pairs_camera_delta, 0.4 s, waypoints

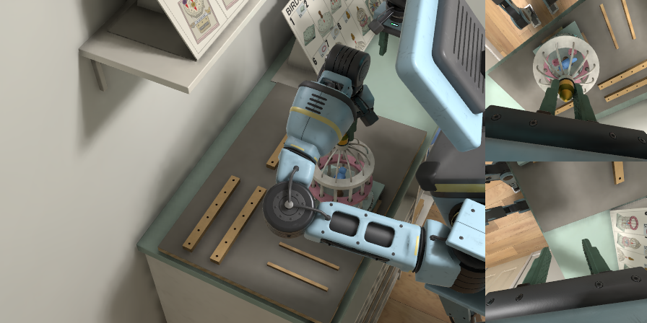R 363 -256 1659, 7 64 77, -81 -42 42, 52. L 217 -54 1514, 6 64 77, -96 25 -13, 24. Base. Camera 2196, -6 -64 -77

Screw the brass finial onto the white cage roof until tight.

R: position x=+0 y=+0 z=+0 rotation rx=+0.3 ry=-0.4 rz=-0.3 | L: position x=+0 y=+0 z=+0 rotation rx=-1.4 ry=-14.6 rz=-17.6 grip=+11 | base forward=-1 left=+0 turn_left=+0.0
